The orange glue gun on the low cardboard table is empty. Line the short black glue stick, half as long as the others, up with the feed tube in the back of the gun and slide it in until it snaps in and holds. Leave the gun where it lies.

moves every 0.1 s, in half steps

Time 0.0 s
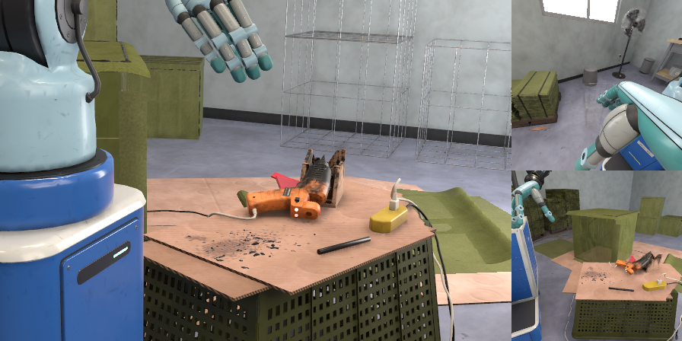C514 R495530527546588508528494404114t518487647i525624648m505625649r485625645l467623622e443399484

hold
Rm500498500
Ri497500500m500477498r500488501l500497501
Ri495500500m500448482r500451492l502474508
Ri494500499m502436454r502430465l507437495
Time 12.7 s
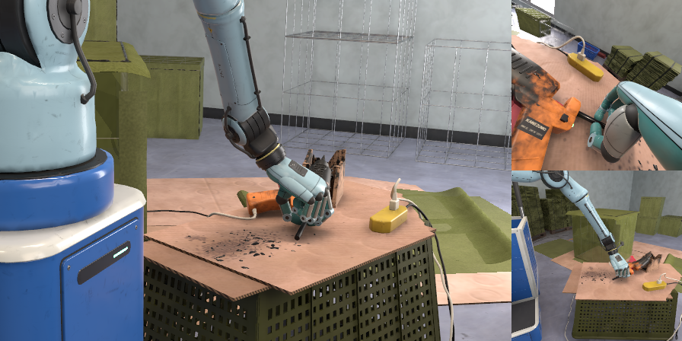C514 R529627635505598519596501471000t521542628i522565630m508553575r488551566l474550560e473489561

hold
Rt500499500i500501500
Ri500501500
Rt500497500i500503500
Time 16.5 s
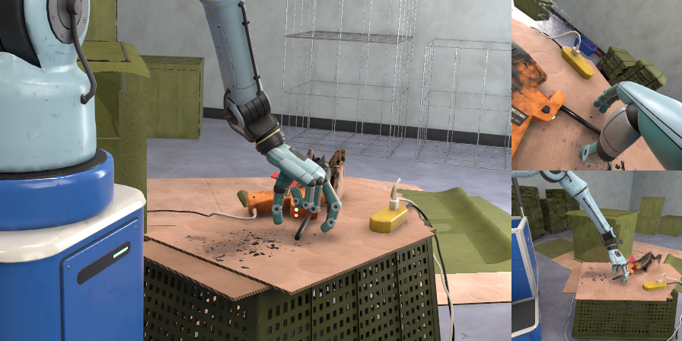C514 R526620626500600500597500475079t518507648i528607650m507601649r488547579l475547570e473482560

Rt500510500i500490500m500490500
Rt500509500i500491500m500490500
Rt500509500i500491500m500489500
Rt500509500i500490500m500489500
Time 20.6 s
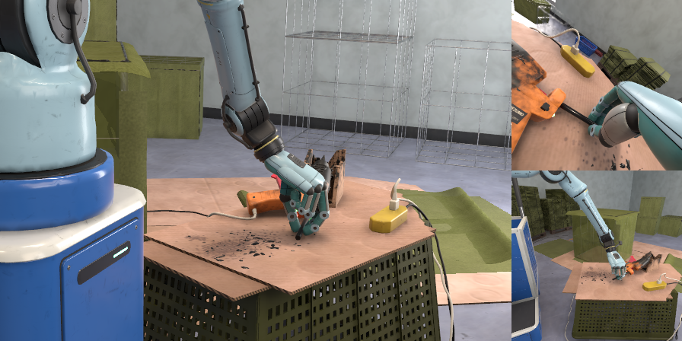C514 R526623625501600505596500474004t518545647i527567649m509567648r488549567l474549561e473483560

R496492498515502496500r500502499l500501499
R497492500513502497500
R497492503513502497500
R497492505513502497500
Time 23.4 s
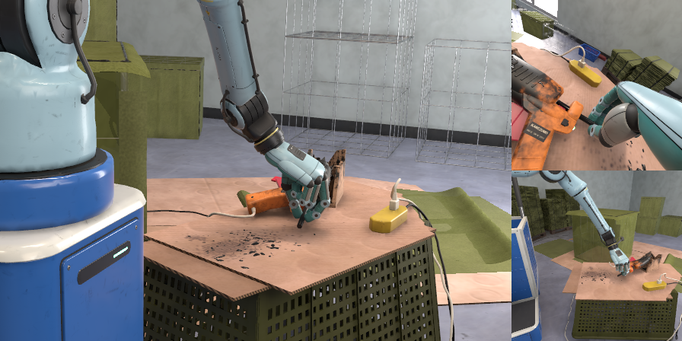C514 R527619636504598518596501473004t518545647i527567649m509567648r488551567l474549560e472482560

R502496509
hold
R500498503498500501500t505535483i498482492m497482491
hold
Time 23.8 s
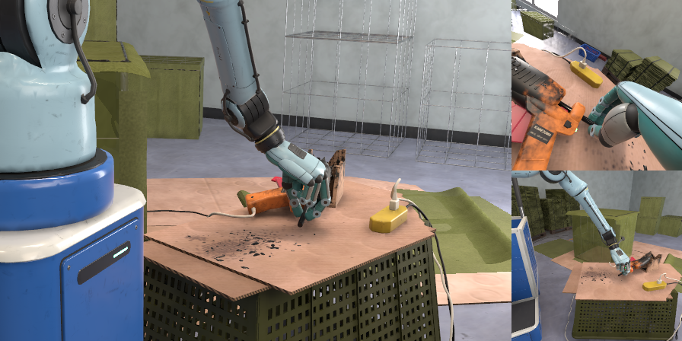C514 R528618637504598518596501473004t518545647i528567649m509567648r488551567l474549560e472483560

hold
Ri495484493m498483491
hold
R500498503502500499500
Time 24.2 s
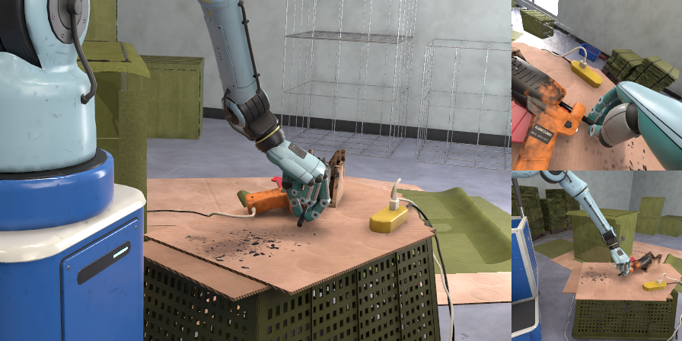C514 R528618637504598517596501473004t518544647i529566649m505567648r488551567l474549560e472483560

R501500507m502486493
R503502510503500497500
R505504512
R505504512504500499500i496482492m500484492
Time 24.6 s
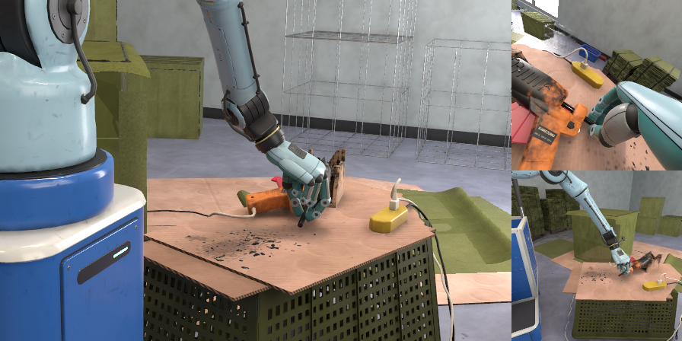C514 R528619638505598518596500473004t518545647i529567649m507567649r488551567l474549560e472484561

R503504510504498499500
R502506509506498498500
R501508504506498498500
hold
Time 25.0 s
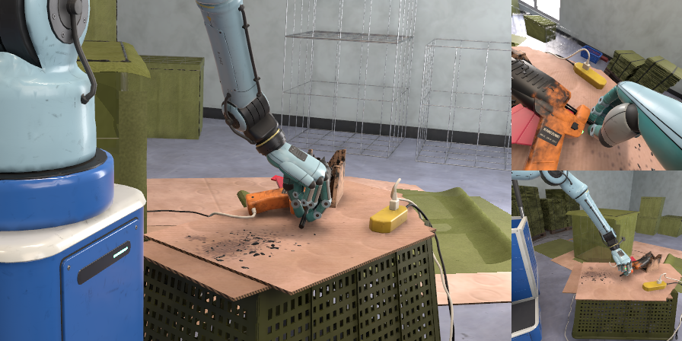C514 R529620640505598521597500474004t518545647i528567649m507567649r488551567l474549560e472485561

hold
hold
R500500500
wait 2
Rt502518494i498491497m499491496
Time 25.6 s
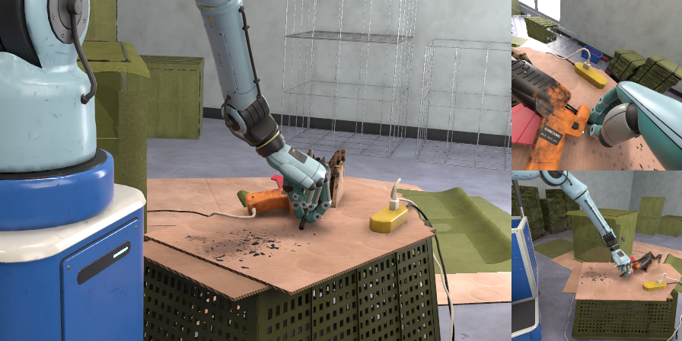C514 R529620640506597522597500474004t518545647i528567649m507567649r488551567l474549560e472486561

Rt499500500i500499500m500499500
Rt500499500i500501500m500501500
hold
Rt500500499i500501499m500501499
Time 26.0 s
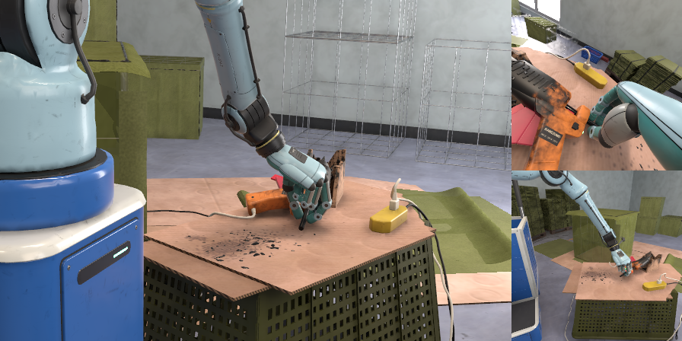C514 R529620640506597522597500474009t518542648i529569650m507569649r488551567l474549560e472486561

Ri500501500m500501500
R500500500t500496500i500505500m500505500r500500501l500500501
Rt500492500i500508500m500508500r500499502l500499503
Rt500493501m500506500r500497507l501497505
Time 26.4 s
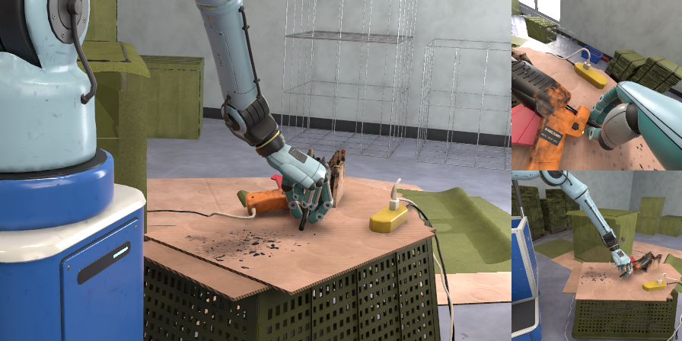C514 R529620640506597522597500474017t518538647i529573649m507574649r488551568l474549561e472486561

Rr500498504l500499505
Rt500499500r500497505l500499503
Rr500498504l500500502
R500488497l501500502
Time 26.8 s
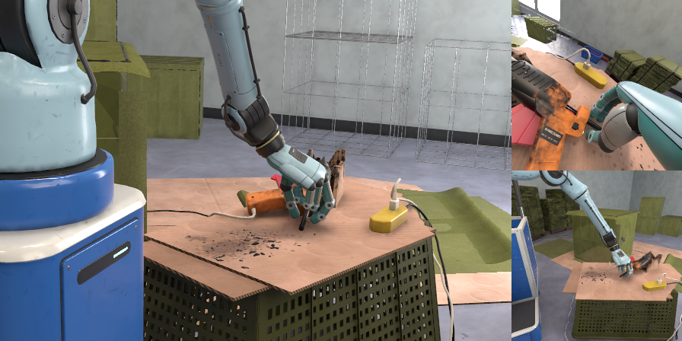C514 R529620640506597522597500474024t518535648i529577649m507576649r488547574l474547566e472486561

R499468493r500500502l501500502
R498448488502494499500r500501502l501500502
R497438487499482496500l500500502
R497442487498470491500r500501502l500500502
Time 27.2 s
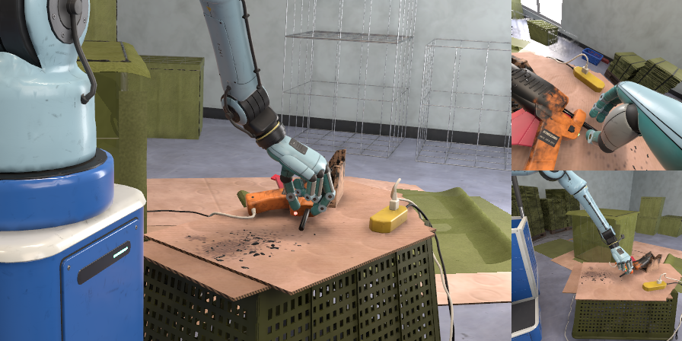C514 R528614639506597522597500477024t518535648i529577649m507576649r488547577l475547569e472479559

R498454488498460488500
R498470491498454486500
R499480493498452486500l500499501
R499488496498450486500
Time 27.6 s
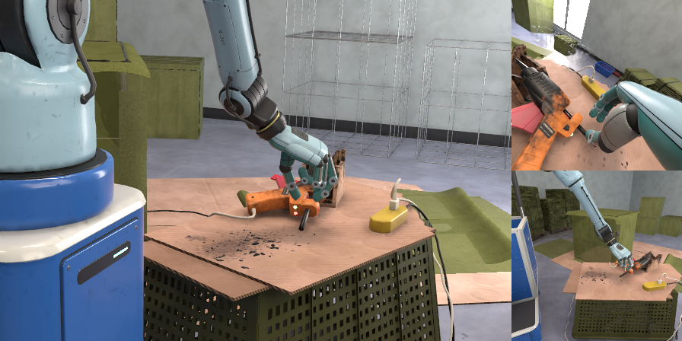C514 R528608637507597523600492501024t518535648i529577649m507576649r488548578l474547570e472471555

R499494496498450486500
R500498497498450486500
R499500498498450486500
R502502499498450486500
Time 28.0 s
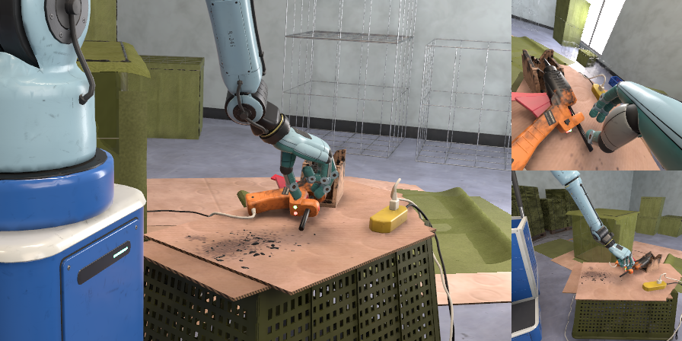C514 R528607637509597523595484528024t518535648i529577649m507576649r488548578l474546571e474469551

R502504499498450486500
R502504499500452487500
R500504500500452487500
R502506499500450487500
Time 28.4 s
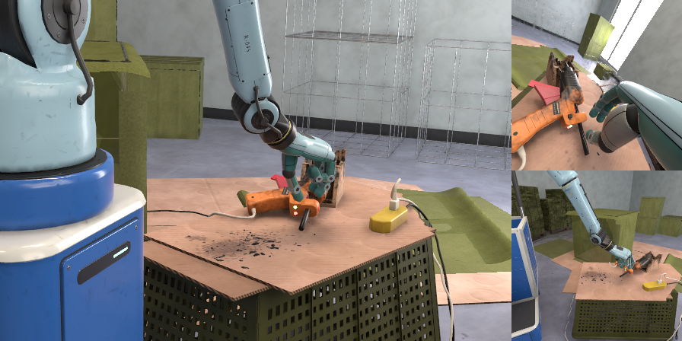C514 R529608637510596525582478553024t518535648i529577649m507576649r488548578l474546571e477470546

R502506499498450486500
R502508499498450486500
R501508502498450486500
R501510502500450487500
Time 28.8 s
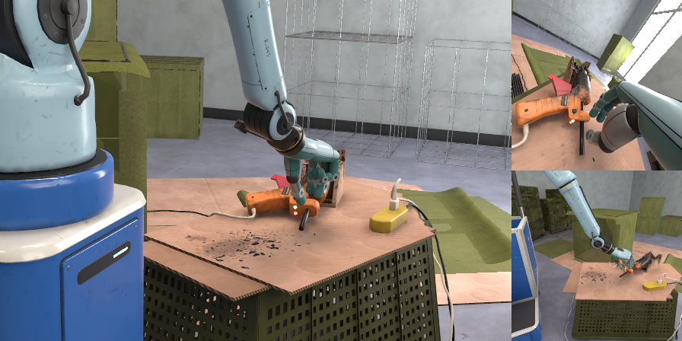C514 R529609637511596526562473574024t518535648i529577649m507576649r488548578l474546571e481473541

R504510502500450487500
R504510502500454487500
R504510502501460489500
R501510502501470492500
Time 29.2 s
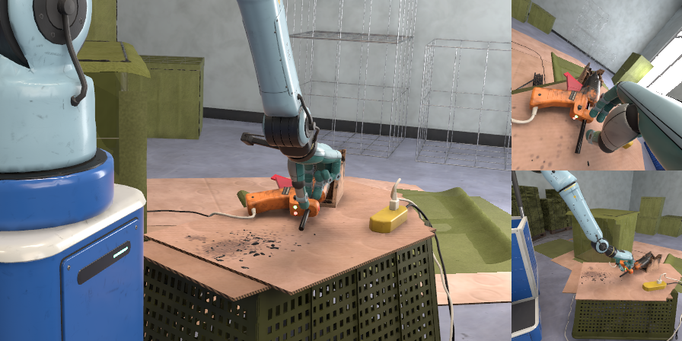C514 R529611637511595528539470587024t518535648i529577649m507576649r488548578l474546571e486476538

hold
hold
hold
hold
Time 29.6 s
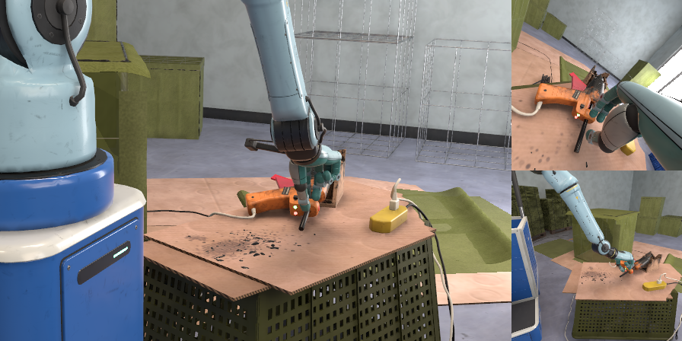C514 R529612637510595529532469590024t518535648i529577649m507576649r488548578l474546571e488477538

hold
Rt500499501i500502501
Rt499489503i498514503m499493495
Rt499472503i497529503m499478473
Rt500462499i494536499m500476453
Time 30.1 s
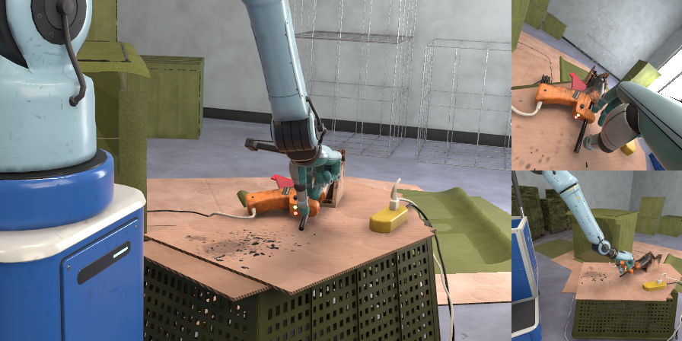C514 R529612637510595529532469590046t517515651i526600653m505559630r488548578l474546571e488477538

Rt501465496i491531495m502486451
Rm501497473
Rm500499490
Rm500501495
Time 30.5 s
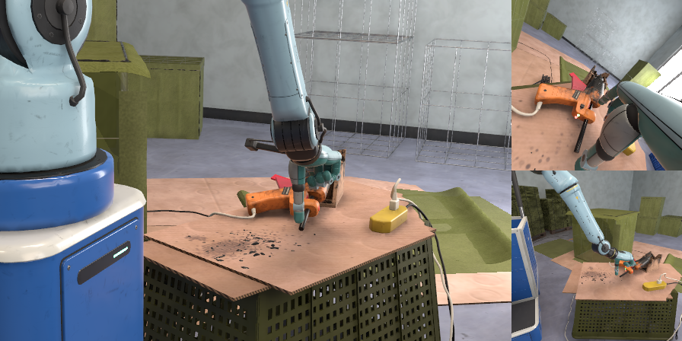C514 R529612637510595529532469590081t518488647i518623648m507551592r488548578l474546571e488477538

hold
hold
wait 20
Rt500507501i500493501
R501502502t500508502i500491502l501500500
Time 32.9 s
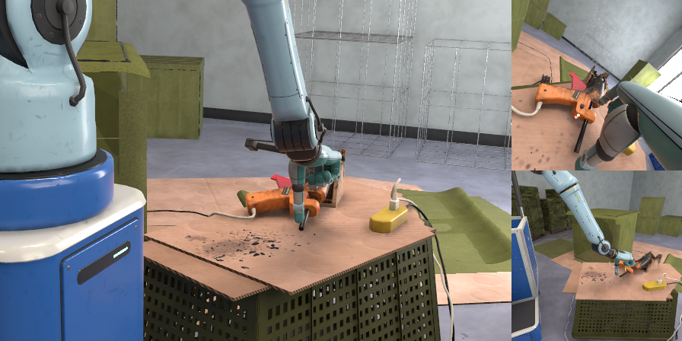C514 R529612637510595529532469590076t518491648i518619649m507552589r488548578l474546571e488477538

R501504504t500518503i500482503m500500497r500500498l501501498
R501508504t500503500i500498500m500499500r499500500l501500500
R501508504t500506501i500493501m500500499r500500499l500500499
R501510504t500494499i500507499m500500502r500500501l500500501
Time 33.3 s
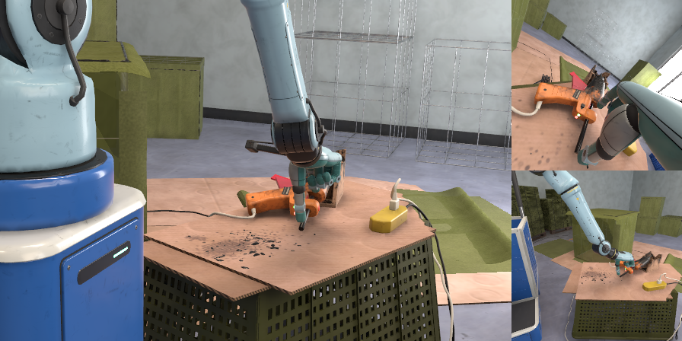C514 R530613638510595529532469590062t518500649i518609650m507552587r488548578l475546570e488478539

R501510504m500500501
R501510504500502500500
R500510503
R500510503
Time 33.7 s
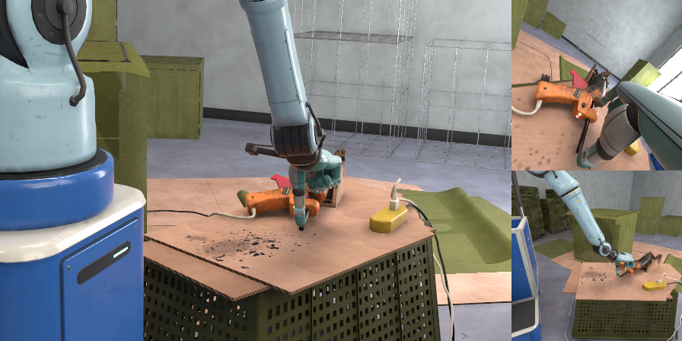C514 R530615639510595529532469589070t518496648i518616649m507552589r488548578l475547571e488480539

R500512503
R501512504
R501512504
R503510503
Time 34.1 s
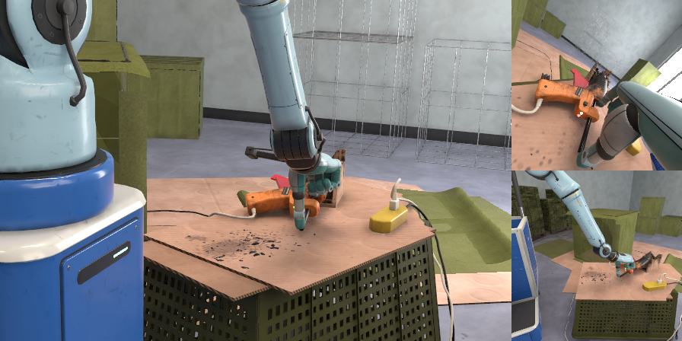C514 R530617639511595529532469589070t518496648i518616649m507552589r488548578l475547571e488482540

R503510503
R503510503
hold
R501506502
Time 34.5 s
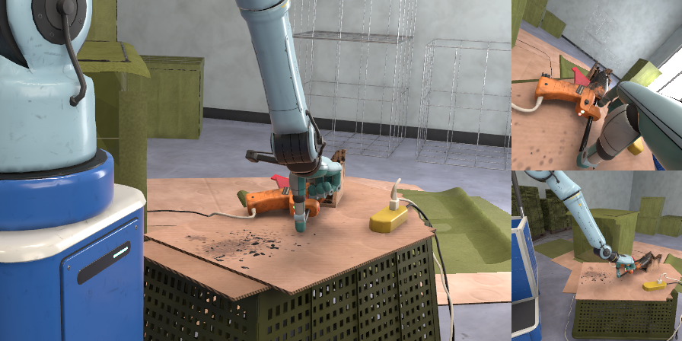C514 R530618640511595529532469589070t518496648i518616649m507552589r488548578l475547571e488483541

R500504503
R500506503
hold
hold
R500502500
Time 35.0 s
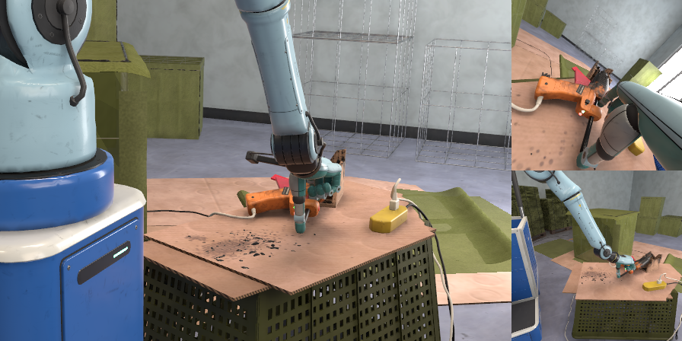C514 R530619640510595529532469589070t518495648i518616649m507552589r488548578l475547571e488484541

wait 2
Ri500499500
R501504502t500504500i500495500
R501504502503500500500t500508500i500492500
R501504502504500499500t500511500i500490500
Rt500499500i500490500
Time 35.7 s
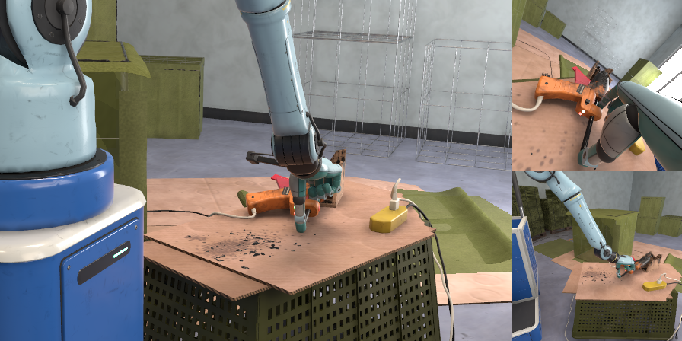C514 R530619640510595529533469589062t518499648i518607649m507552589r488548578l475547571e488484541

R501502504t500506501i500496501m500500499r500500499l500500499
Rt500515502i500490501m500500496r500500496l500500497
Rt501524501i501485500l501500497
Rm500500496r500500496l501501497
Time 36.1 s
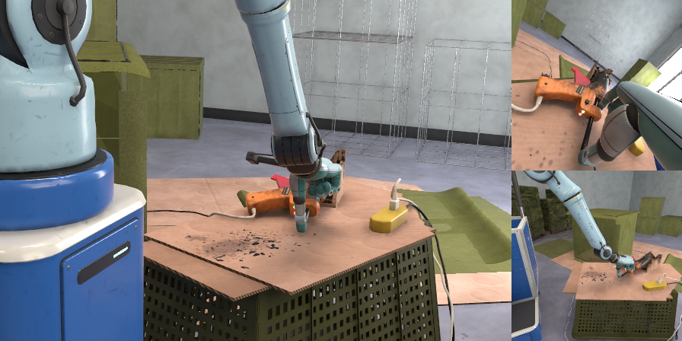C514 R530619640511595530532468589060t517500648i518604650m507552585r488548575l475547568e488485541

R501504502t502523500i501484499m500500496r500500497l501501497
Rm500500496r500500497l501501497
Rt501521501m500500496r500501497l500501497
Rm500500496r500501497l500500497
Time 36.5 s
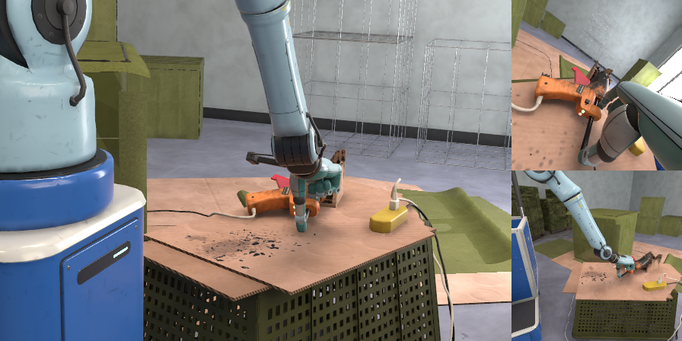C514 R530619640510595530532469589060t518500648i518604650m507552580r489548571l475548564e488485541

hold
Rm500500497r499501497l500501497
hold
Rm500501498
Rr500502499
R500500500500500500500
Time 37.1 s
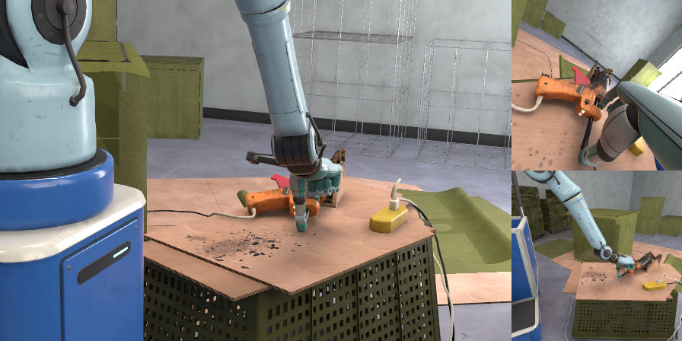C514 R530619640510595530532469589060t518500648i518604650m507553575r488550567l474549561e488485541

hold
Rt502522501m500501499r500501499
hold
R500500500500500500500
hold
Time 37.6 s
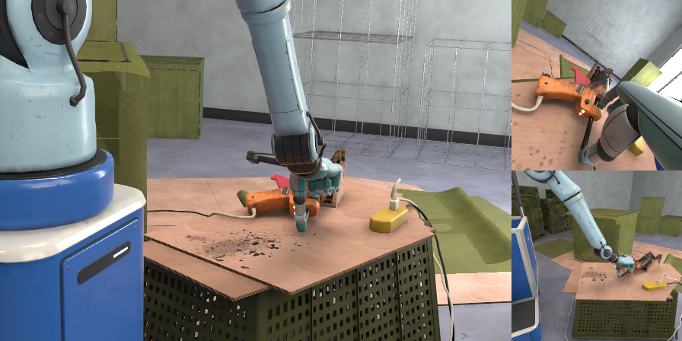C514 R530619640510595529532469590060t518501649i518604649m507554575r488551567l474549560e488484541

hold
hold
R500500500500500500500
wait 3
R501502502502500499500t501516500i500486500
R500502503504500499500t500506500i500495500
R500502503502500499500t500499500i500501500
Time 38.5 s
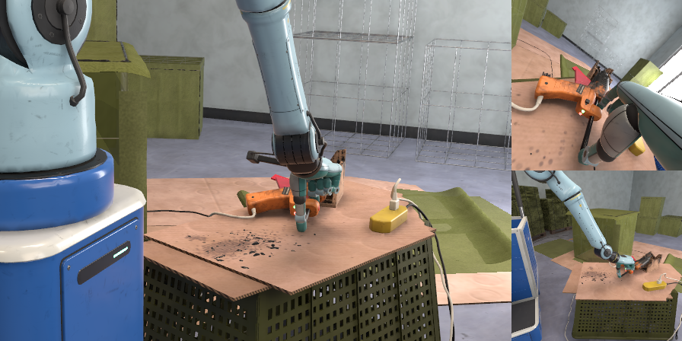C514 R530619640510595529532469590061t518500648i518605649m507554575r488551567l474549560e488484541

R501500502500500500500
R500496500i500501500
R500494500t500501500i500501500
R499484496
